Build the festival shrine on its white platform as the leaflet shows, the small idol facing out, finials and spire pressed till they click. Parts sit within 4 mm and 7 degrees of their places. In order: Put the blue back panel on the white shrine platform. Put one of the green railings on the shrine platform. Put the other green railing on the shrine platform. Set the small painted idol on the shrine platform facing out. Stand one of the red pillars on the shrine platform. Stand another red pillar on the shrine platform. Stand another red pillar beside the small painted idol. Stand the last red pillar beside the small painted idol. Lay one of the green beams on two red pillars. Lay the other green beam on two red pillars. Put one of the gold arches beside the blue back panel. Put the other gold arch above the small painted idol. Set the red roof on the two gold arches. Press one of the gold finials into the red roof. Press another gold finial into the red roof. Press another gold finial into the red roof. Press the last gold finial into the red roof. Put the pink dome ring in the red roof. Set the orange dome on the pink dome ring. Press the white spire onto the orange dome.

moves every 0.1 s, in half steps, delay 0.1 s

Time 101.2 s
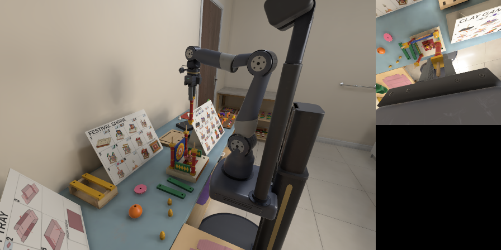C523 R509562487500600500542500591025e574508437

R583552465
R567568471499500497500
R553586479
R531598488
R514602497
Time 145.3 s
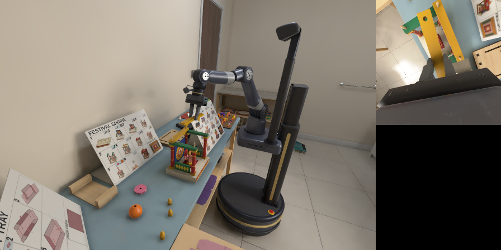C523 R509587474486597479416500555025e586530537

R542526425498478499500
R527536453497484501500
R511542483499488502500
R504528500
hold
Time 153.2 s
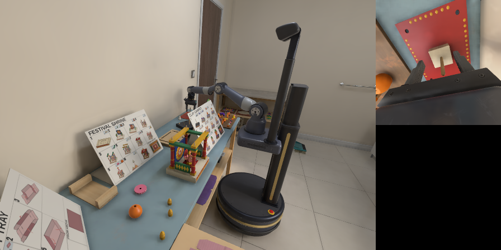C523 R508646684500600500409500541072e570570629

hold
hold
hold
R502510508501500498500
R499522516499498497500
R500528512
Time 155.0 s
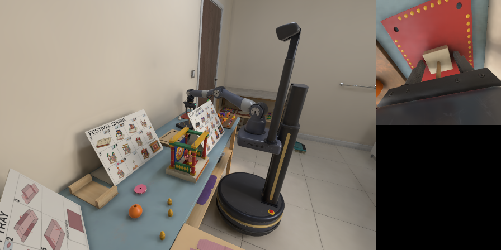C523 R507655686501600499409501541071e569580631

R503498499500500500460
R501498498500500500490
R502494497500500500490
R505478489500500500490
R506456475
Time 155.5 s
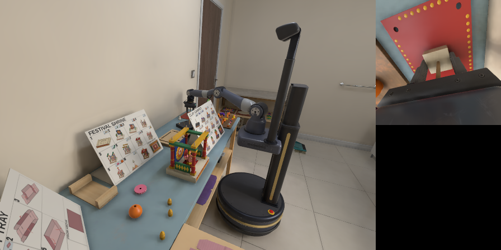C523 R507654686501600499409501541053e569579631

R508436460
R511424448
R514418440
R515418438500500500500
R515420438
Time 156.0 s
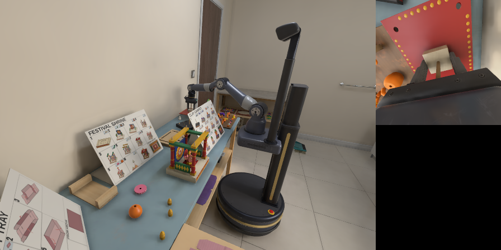C523 R509638675501600500409501541053e572557623

R514424436
R514428431
R515432427
R515438422
R517444419
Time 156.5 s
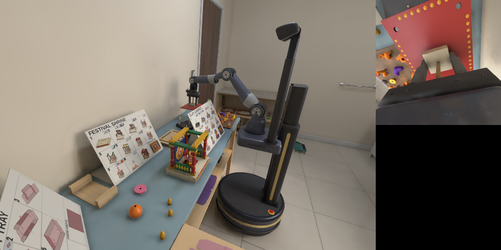C523 R513620659501600500409501541053e580537609

R518452415
R520458411
R519466408
R518474415
R515480430
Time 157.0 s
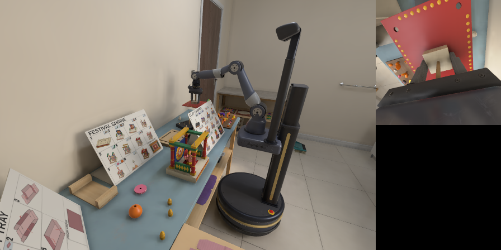C523 R517606633501600500409501541053e590524595

R513486449
R507492474
R503496492499500502500
hold
hold
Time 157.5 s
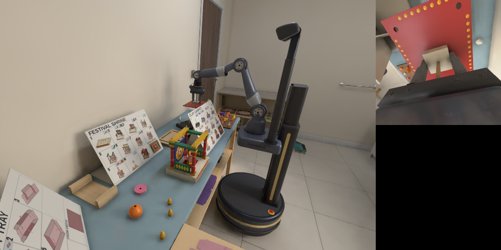C523 R520603621501600500409501541053e594519589

hold
hold
hold
R503498502
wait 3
B500502500
B500509500
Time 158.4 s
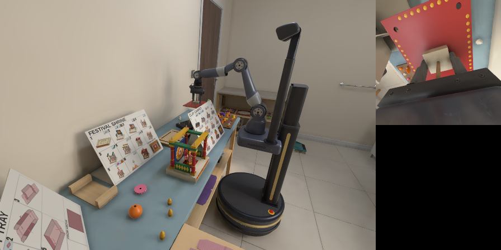C523 R520603621500600500409500541053e594519589

B500520500
B500531500
B501540500
B501548500
B500554501
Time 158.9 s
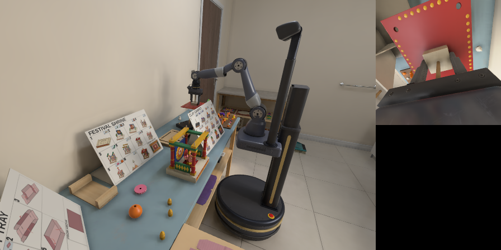C523 R515603610500600500409500541053e589519577

B500559501
B501563500
B501567500
B501566500
B500566500
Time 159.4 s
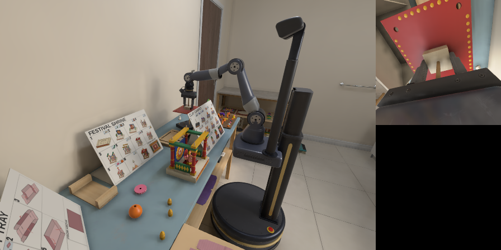C523 R501603579500600500409500541053e575519547

B500562501
B501558501
B501551500
B500543500
B500534500
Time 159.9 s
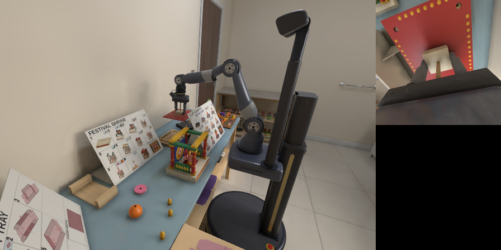C523 R487603548500600500409500541053e562519517

B500524500
B500515500
hold
hold
hold
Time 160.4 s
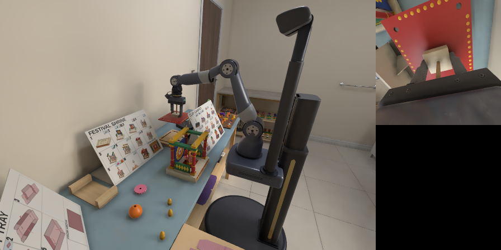C523 R482603537500600500409500541053e557519506

hold
R502474489
R504448479
R506436449
R505438423
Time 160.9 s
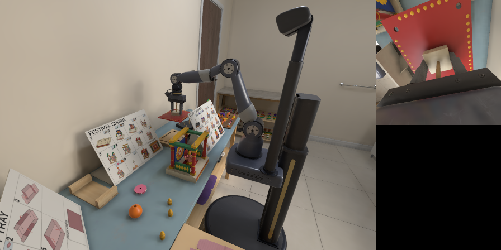C523 R482598536500600500409500541053e559518504

R504438411
R505442409
R510452405
R513464400
R518482398
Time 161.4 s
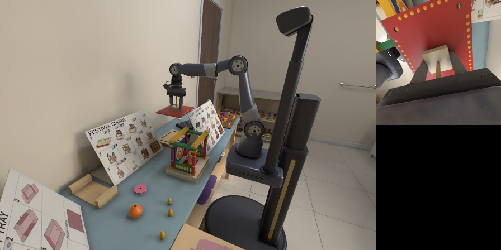C523 R483582512500600500409500541053e566514495

R524498397
R527514399
R529524400
R530530403
R528534414
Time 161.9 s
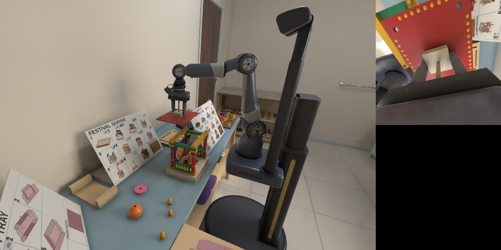C523 R489583483500600501409500541053e573511487

R518544445
R508548479
R502530497
R502508501
hold
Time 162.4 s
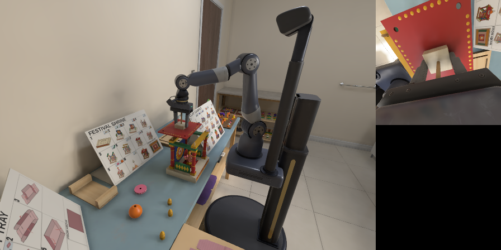C523 R493594470500600500409500541053e573511484

hold
R515500495
R528502489
R535502486499502502500
R533502488
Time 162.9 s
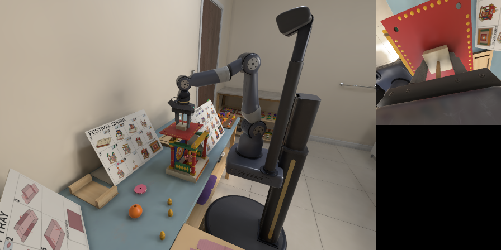C523 R496595469500600500409500541053e576511484

R533502488
R533502488
R528504489
R520506494
R511510497
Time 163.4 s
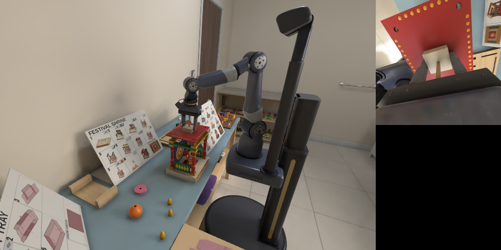C523 R504596465499600500409499541053e583509485

R503512499
R502516501
R502518501
R502518501
R502516501
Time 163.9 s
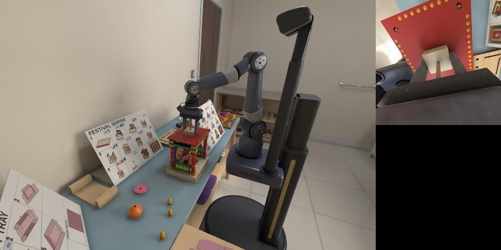C523 R506600465500600500409500541053e582509484

R502508501
hold
hold
R502504501501500503514
hold
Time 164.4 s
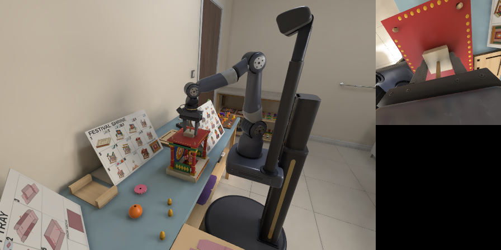C523 R506602464500600500409500541053e581509484

hold
R501498503
R501494503
R501476503
R500458496
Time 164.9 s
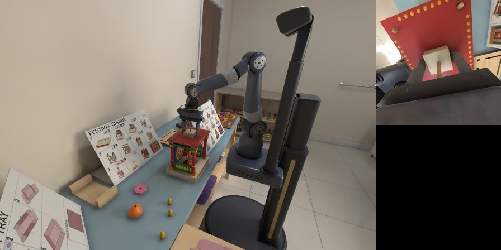C523 R506603464499600500409499541067e581509484

R495464466497500501500
R487482433494500501500
R483502414493500503500
R481514406493500503468
R480518403493500503500
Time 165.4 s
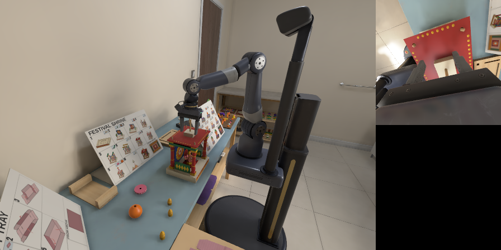C523 R503596452498600497409499541067e580510481

R480518403493500503500
R480520403492500502500
R480522403
R482526404493500503500
R483530407493498503500
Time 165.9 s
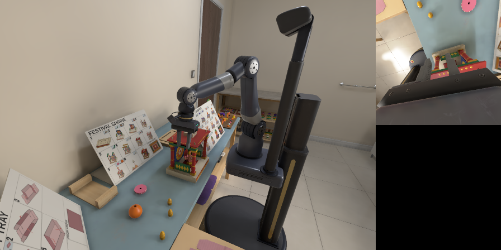C523 R497602424496600492409500542035e568515470

R483534407493498503500
R482536408492500502500
R482540408492500502500
R480544410493500503500
R481548413492500505500
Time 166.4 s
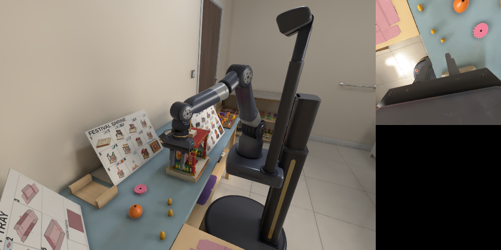C523 R492611401494599487409500541035e557524456

R482550416492500505500
R483550417493500503500
R482552416493500503500
R483550417493500503500
R483552417493500503500
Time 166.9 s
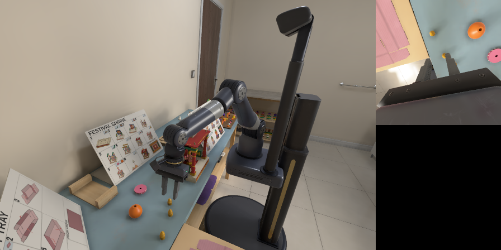C523 R486627374492598482409500541035e549539440

R485556425493500503500
R486560439493500503500
R492558464
R496548491496500502500
R499526502
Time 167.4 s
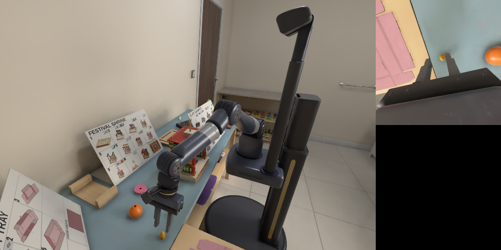C523 R482643356490597478409500541035e543558428

hold
R501500503
hold
hold
hold
R499512513
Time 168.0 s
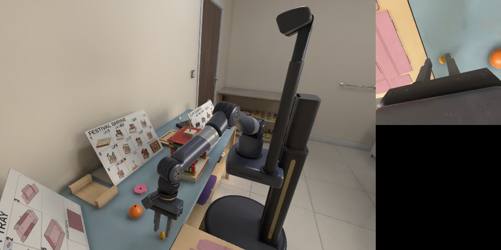C523 R482646356489597476409500541035e543559428

R498526522500498500500
R498534518
R500534507
R502528501
R500518500
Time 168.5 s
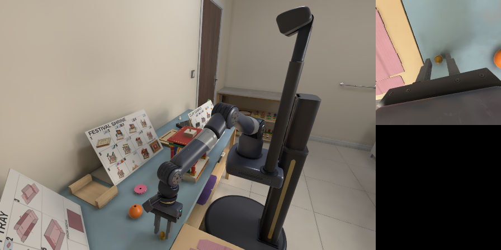C523 R482654359489597476408500540035e542561428

R502508501
R502502501
hold
R502498501500500500464
hold
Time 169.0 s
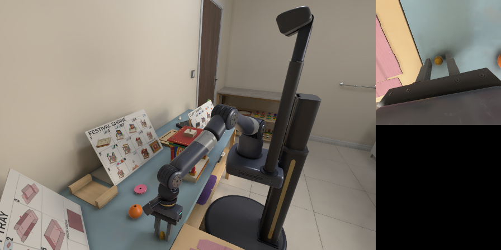C523 R482656359489597476408500540035e541562428

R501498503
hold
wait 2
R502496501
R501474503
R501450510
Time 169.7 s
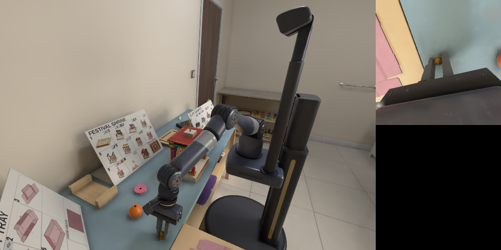C523 R482656359489597476408500540018e541562428

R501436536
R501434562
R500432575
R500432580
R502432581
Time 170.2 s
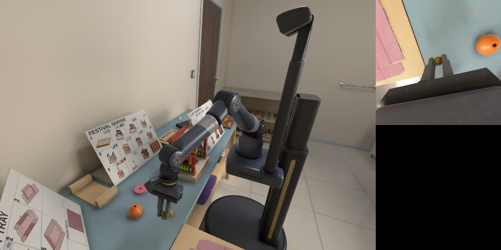C523 R482640370489596476408500540018e544547437

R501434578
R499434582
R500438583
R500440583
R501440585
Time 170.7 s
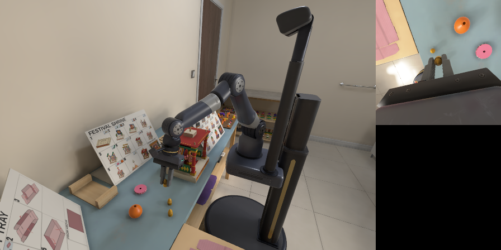C523 R481622392489596476408500540019e550530452

R500444587
R500450592
R500454592
R500456594
R500460594502502501500
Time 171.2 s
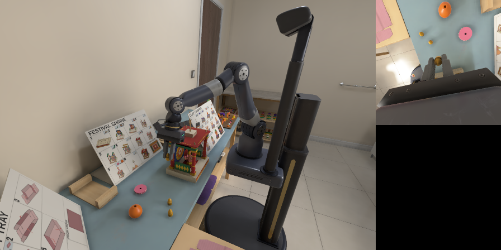C523 R481608417489596476408500540018e558520467

R499462596
R501464597
R501468593
R501478571
R501490548
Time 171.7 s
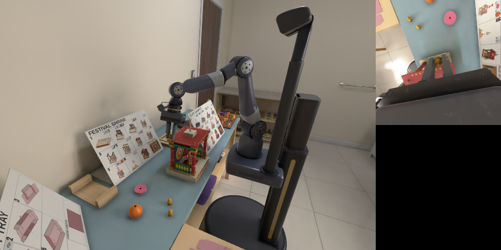C523 R481598442489596476409500541018e565514479

R501498524
hold
hold
hold
R505504510
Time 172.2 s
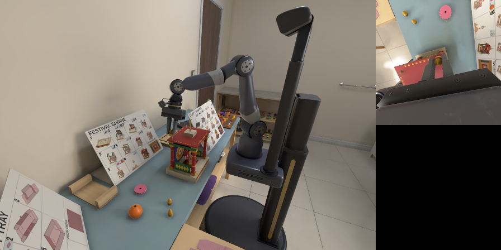C523 R481597449489597477409500541018e566514481

R509508520501500498500
R507510516
R505512508
R503514502
R502516501
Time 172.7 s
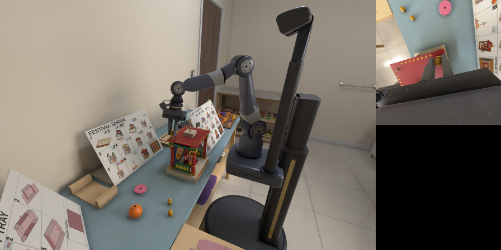C523 R482600451490597477409500541018e566514482

R500518500
R500518500
R500516500
R502522501
R502522501
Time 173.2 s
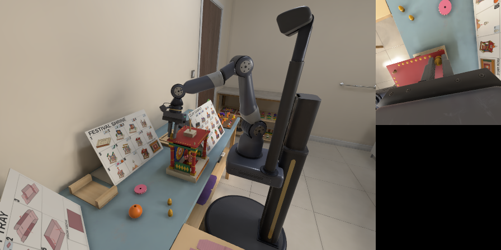C523 R482602451489597477409500541019e565514481

hold
hold
R502510501
R502504501
R501498503
R501494503
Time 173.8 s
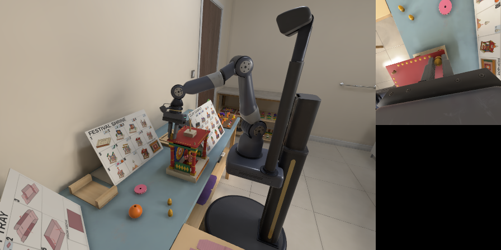C523 R482603451490597477409500541018e565514481

R502492504
hold
hold
hold
R502500501
R502502501500500500513
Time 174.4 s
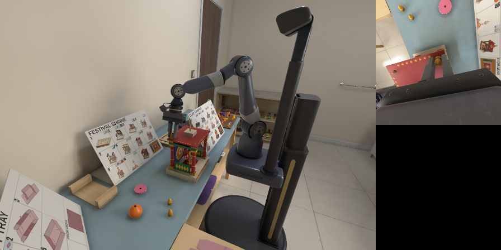C523 R482602451490597477409500541018e566514481

R502502501
hold
hold
R502496501
R502476501
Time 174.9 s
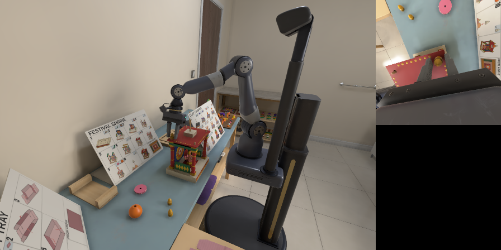C523 R482603451490597477409500541031e565514481

R502460497
R495478474504500498500
R483508447507500497504
R479534431508500495500
R481546425507500497500
